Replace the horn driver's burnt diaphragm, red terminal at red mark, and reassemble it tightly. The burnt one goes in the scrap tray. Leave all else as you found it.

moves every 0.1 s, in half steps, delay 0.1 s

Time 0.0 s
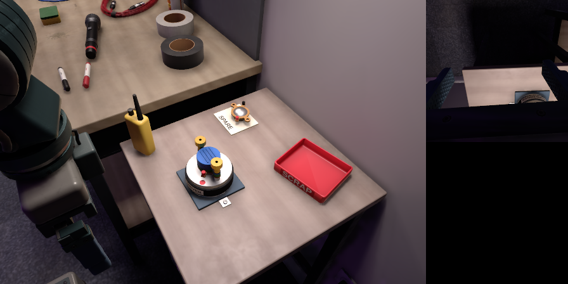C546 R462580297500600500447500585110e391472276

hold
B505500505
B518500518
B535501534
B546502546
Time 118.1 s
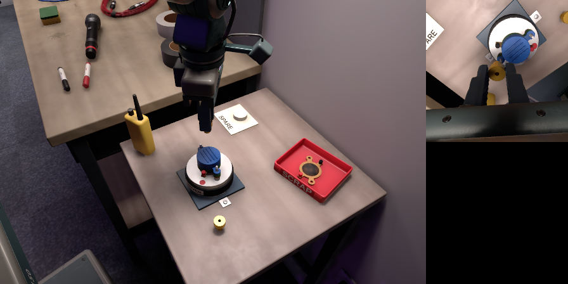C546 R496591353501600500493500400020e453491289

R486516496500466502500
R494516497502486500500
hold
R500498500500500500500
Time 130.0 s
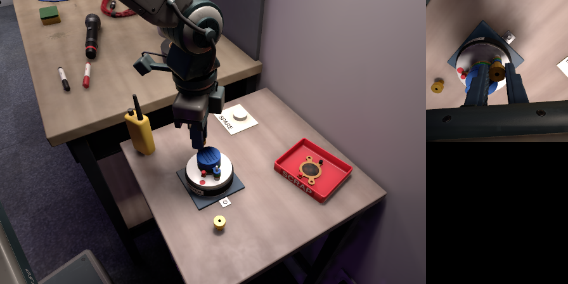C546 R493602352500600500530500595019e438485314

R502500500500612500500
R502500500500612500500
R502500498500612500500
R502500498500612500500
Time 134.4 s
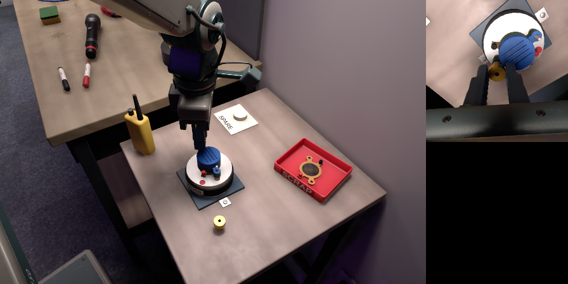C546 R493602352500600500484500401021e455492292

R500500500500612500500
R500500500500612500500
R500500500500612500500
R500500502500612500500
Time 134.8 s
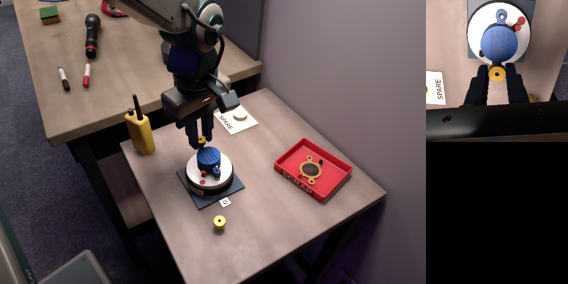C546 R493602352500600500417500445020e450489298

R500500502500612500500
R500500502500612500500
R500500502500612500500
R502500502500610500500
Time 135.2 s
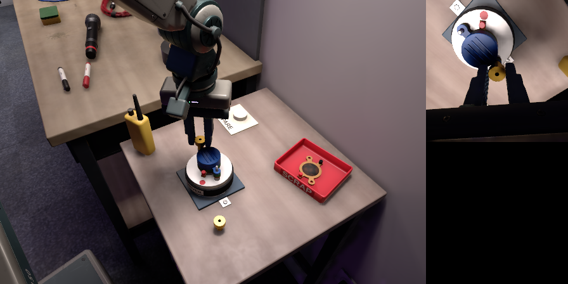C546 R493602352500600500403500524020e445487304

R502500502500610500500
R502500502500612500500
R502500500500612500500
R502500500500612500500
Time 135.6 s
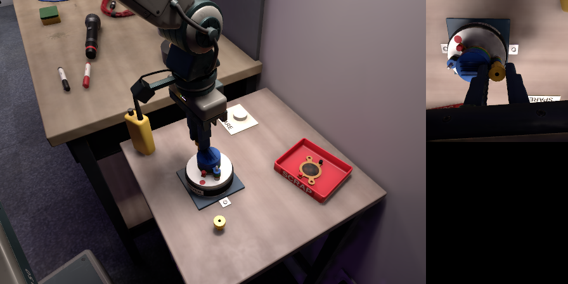C546 R493602352500600500451500587020e441486310

R502500500500612500500e490498517
R502500500500612500500
R502500500500610500500
R502500500500612500500
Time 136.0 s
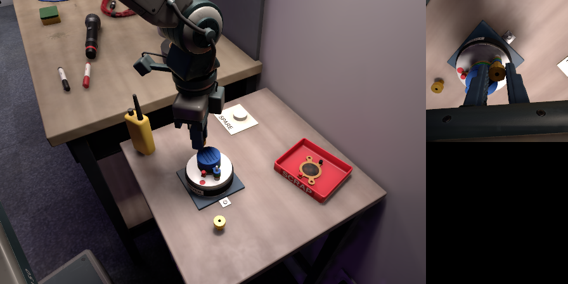C546 R493602352500600500531500595020e438485314

R502500500500612500500
R502500500500612500500
R502500500500612500500
R500500498500612500500
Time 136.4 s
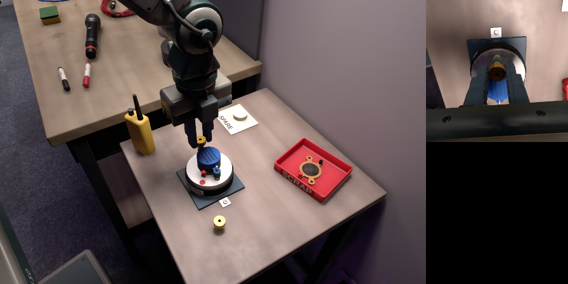C546 R493602352500600500590500543020e435486320

R500500498500610500500
R500500498500604500500
R500500498500566500500
R500500498500524500500
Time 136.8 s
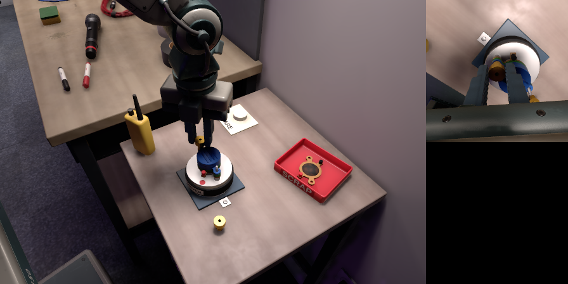C546 R493602352500600500594500465020e432486325

hold
R500500498500500500500
R500500498500492500510
R500500498500454500509
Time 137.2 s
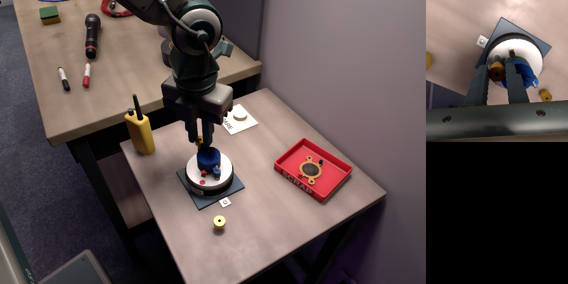C546 R493602352500600500589500455020e431486326

R500500500500412500500
R500500502500392500500
R500498502500390500500
R500498500500388500500e520498468
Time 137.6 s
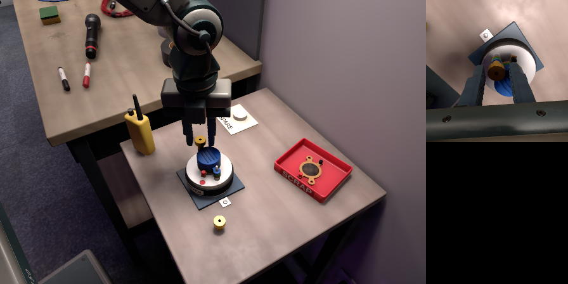C546 R493602352500600500600500506029e433486323

R500500500500388500500
R500500498500388500500
R498500500500388500500
R500500500500388500500
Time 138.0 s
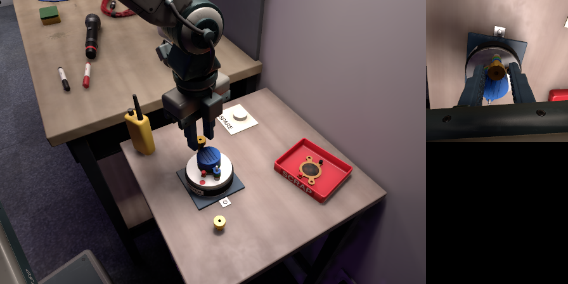C546 R493602352500600500564500577029e437485317

R500500500500390500500
R500500500500390500500
R500500500500388500500
R500500500500388500500
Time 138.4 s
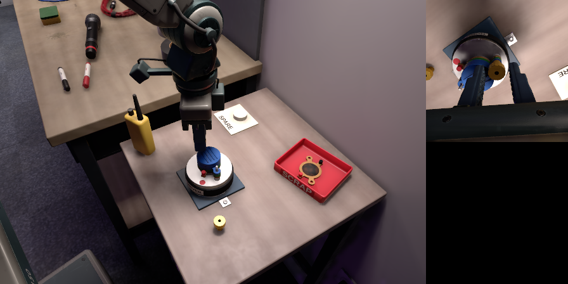C546 R493602352501600500487500599029e440485312

R500500500500388500500
R500500498500388500500
R500500500500388500500e524506471
R500500500500390500500
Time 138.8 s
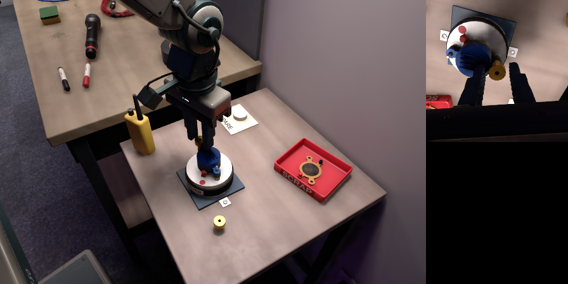C546 R493602352500600500418500558029e443486307

R500500500500390500500
R500500500500388500500
R500500500500388500500
R500500500500388500500
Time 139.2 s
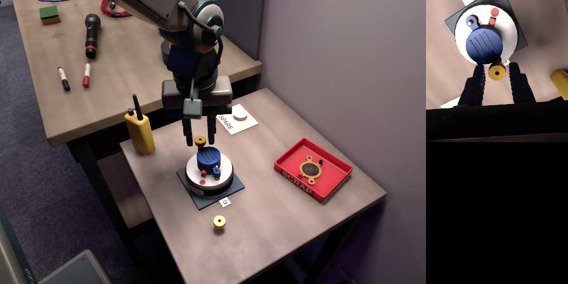C546 R493602352500600500402500480029e448488301

R500500500500388500500
R500500500500390500500
R500500500500390500500e527520463
R500500500502388500500
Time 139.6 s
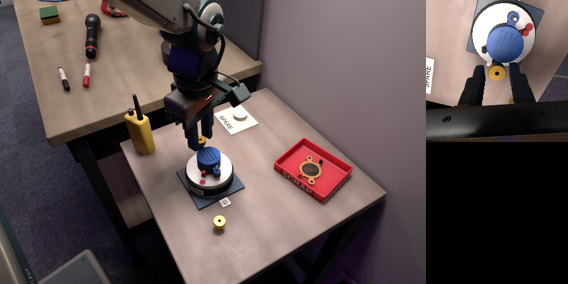C546 R493602352500600500448500415029e453490295

R500500498502396500500
R500500500500434500500
hold
R500500500500496500500
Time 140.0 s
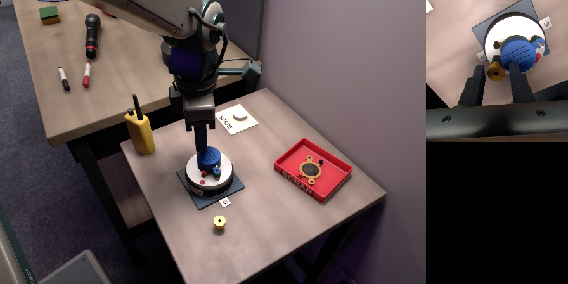C546 R493602352500600500514500401029e457494288

hold
hold
R500500500500546500470
R500500500500590500500
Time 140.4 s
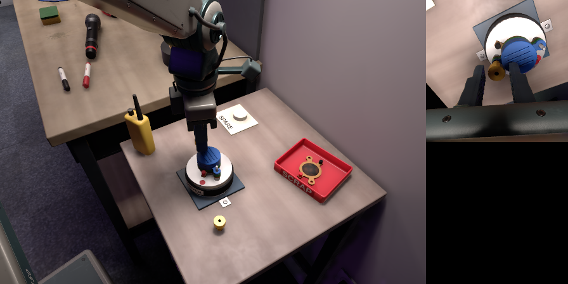C546 R493602352500600500516500401029e458495288

R500500500500608500500
R500500500500608500500
R500500500500608500500
R500500500500608500500
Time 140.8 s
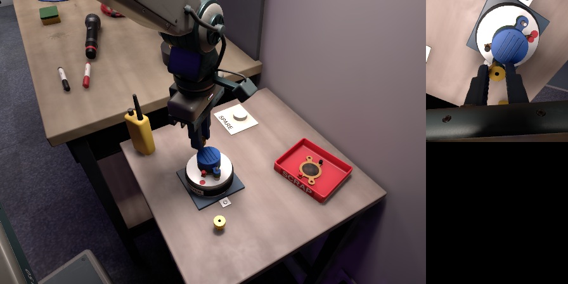C546 R493602352500600500447500415020e453491294

R500500500498608500500
R500500500498610500500
R500500500500610500500
R500500502500608502500
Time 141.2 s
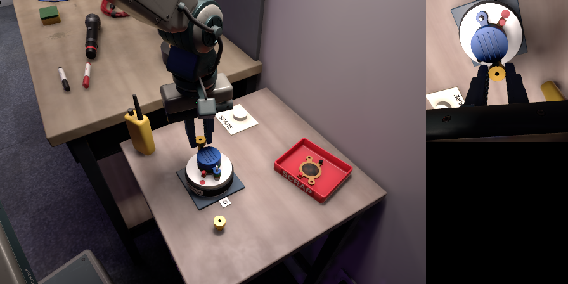C546 R493602352500600500402500479020e447488301

R500500502500608502500
R500500502500608502500e487496521
R502500502500608500500
R502500500500608500500
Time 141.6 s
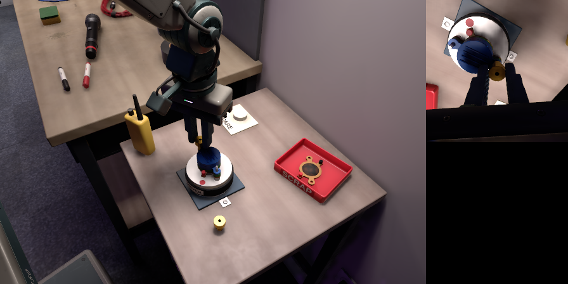C546 R493602352500600500417500555020e444486307

R502500500500610500500
R502500500500610500500
R502500500500608500500
R502500500500608500500
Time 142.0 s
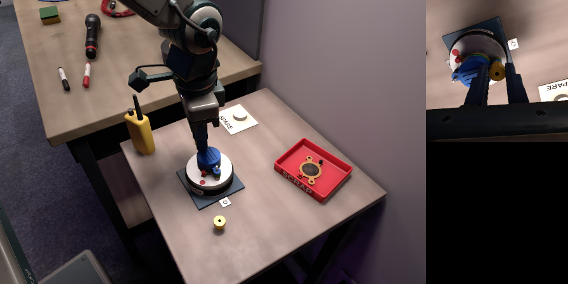C546 R493602352500600500482500598020e440486312

R502500500500608500500
R502500500500608500500
R502500500500602500500
R502500500500594500500e492500515
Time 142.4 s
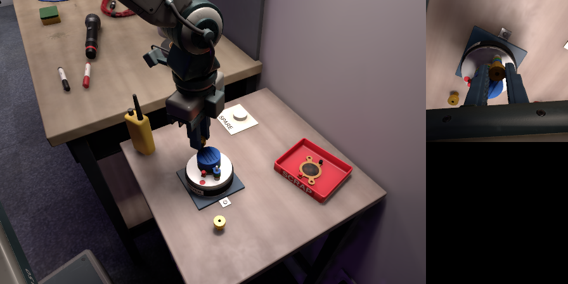C546 R493602352500600500557500582020e437485317

R502500500500578500500
R502500500500564500500
R502500500500556500500
R500500500500554500500
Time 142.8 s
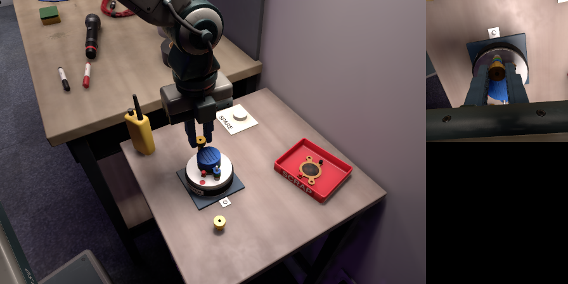C546 R493602352500600500593500536020e435485320

R500500498500552500500
R500500498500554500500
R500500498500554500500
R500500498500554500500
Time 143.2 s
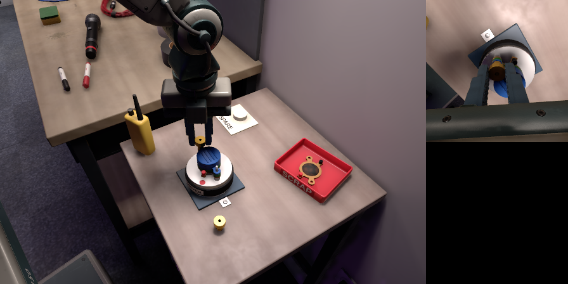C546 R493602352500600500600500497020e433486323

R500500498500554500500
R500500500500550500500
R500500500500530500500
hold
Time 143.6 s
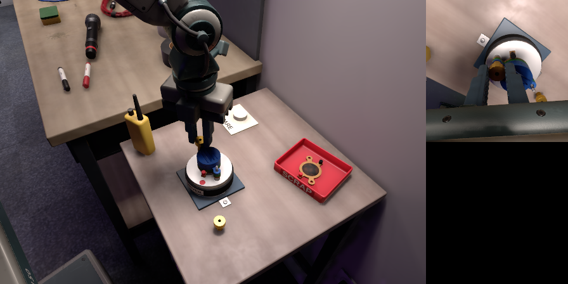C546 R493602352500600500591500459020e431486325

R500500500500502500500
hold
hold
R500500498500454500510
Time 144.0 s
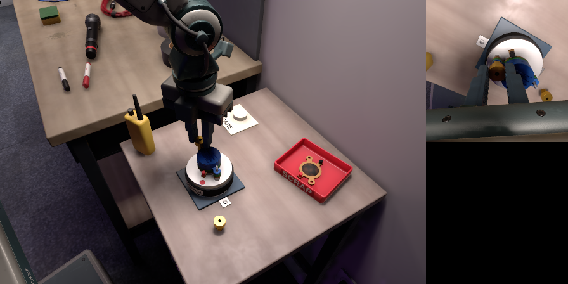C546 R493602352500600500589500454020e431486326

R500500498500408500500
R500500498500390500500
R500500502500388500500
R500500502500388500500
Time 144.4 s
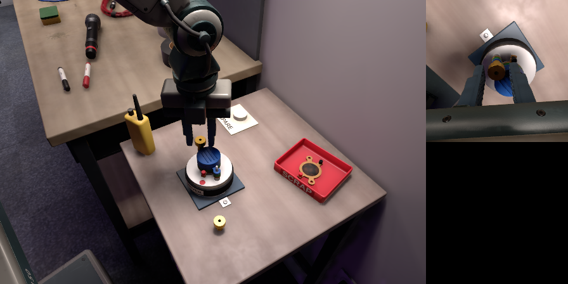C546 R493602352500600500600500505030e433486322

R500500500500388500500e518498470
R500500500500388500500
R500500498500388500500
R500500500500388500500
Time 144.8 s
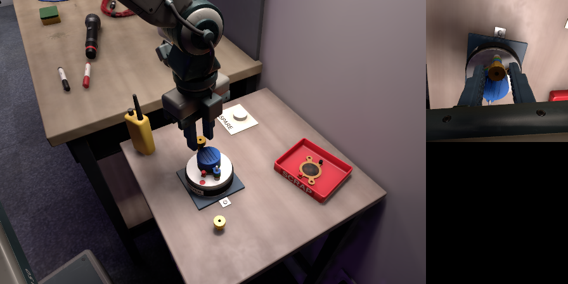C546 R493602352500600500564500577030e437485317

R500500500500390500500
R500500500500390500500
R500500500500388500500
R500500500500388500500
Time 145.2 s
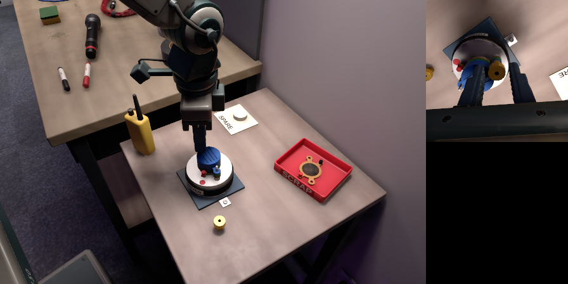C546 R493602352500600500487500599030e440486312

R500500500500388500500
R500500500500388500500
R500500500500388500500e522506468
R500500500500390500500
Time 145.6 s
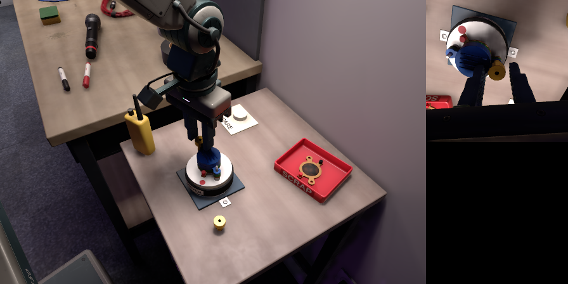C546 R493602352500600500418500558030e443486307

R500500498500390500500
R500500500500388500500
R500500500500388500500
R500500500500388500500
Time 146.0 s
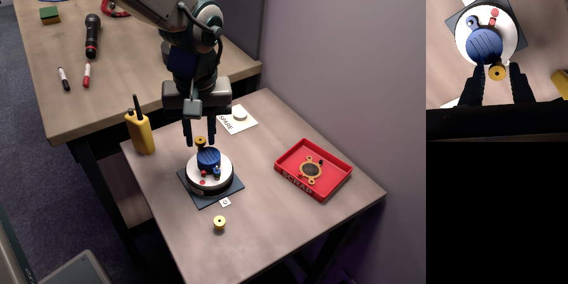C546 R493602352500600500402500480030e448488301

R500500500500388500500
R500500500500390500500
R500500500500390500500
R500500500502388500500e529522461
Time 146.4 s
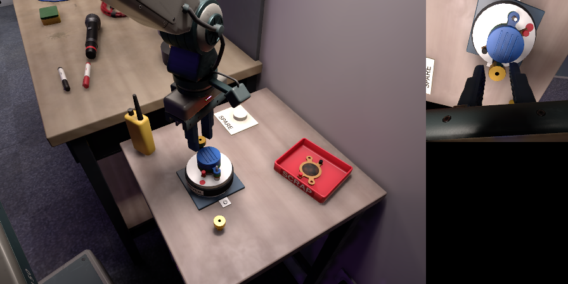C546 R493602352500600500448500415030e452491295

R500500498500396500500
R500500498500434500500
hold
R500500502
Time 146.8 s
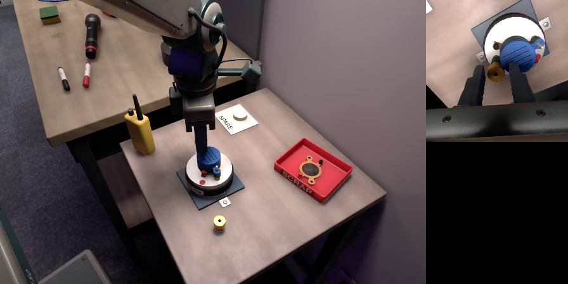C546 R493602352500600500514500401030e457494289

R502500500500500500500
R500500500
R500500500500504500470
R500500500500524500500
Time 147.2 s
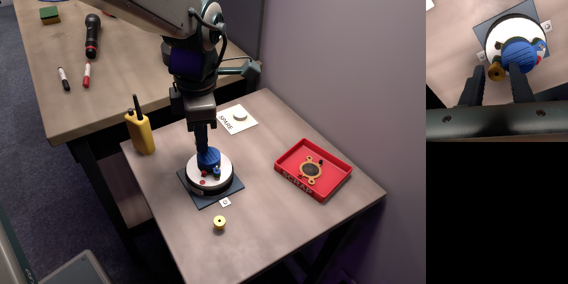C546 R493602352500600500516500401030e457494289

R500500500500544500500
R500500500500554500500
R500500500500556500500
R500500500500556500500
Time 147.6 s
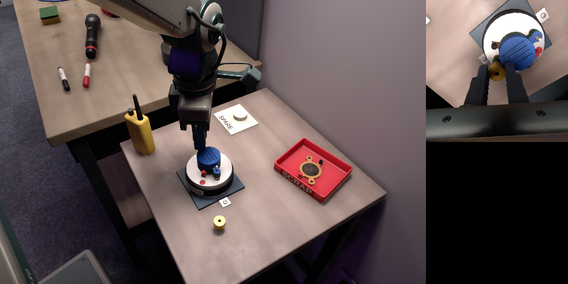C546 R493602352500600500490500401020e456493291

R500500500500554500500
R500500500500540500500
R500500500500528500500
R500500500500490500500
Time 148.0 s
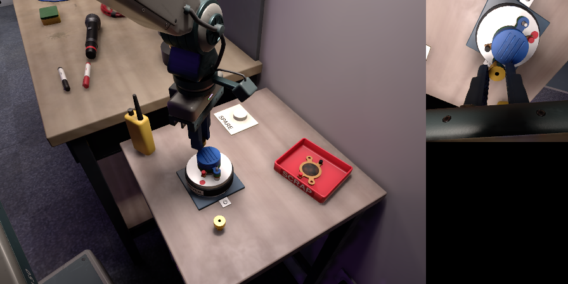C546 R493602352500600500455500411020e453491294

hold
hold
hold
hold
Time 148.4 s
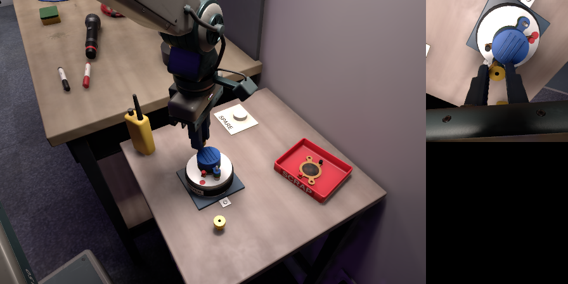C546 R493602352500600500459500409019e453491294

R500500500500514500500
R500500500500524500500
R500500500500520500500
hold
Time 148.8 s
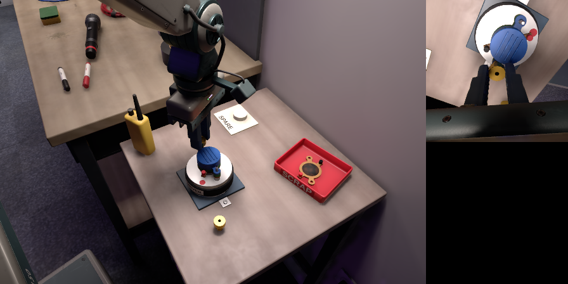C546 R493602352500600500450500413019e453491294

hold
R500500500500502500515
hold
hold
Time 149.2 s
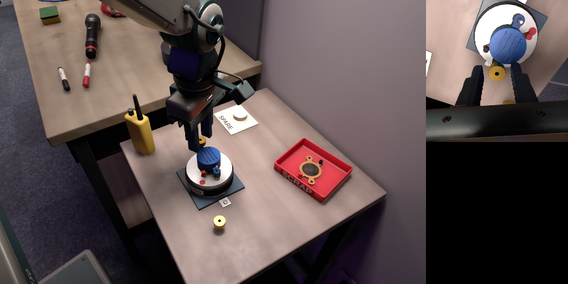C546 R493602352500600500449500414034e452491295

hold
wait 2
R500484500
R503468494
R508464469500502500500
